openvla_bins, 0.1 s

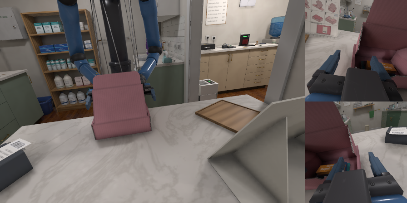R -257 14 696, 19 53 -82, -98 14 -13, 70. L -41 -12 723, 17 52 -84, -98 15 -10, 88. Base. Camera 378, -8 -91 -41

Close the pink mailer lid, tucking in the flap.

123 126 132 140 127 127 191 130 125 133 136 128 129 239 128 128 128
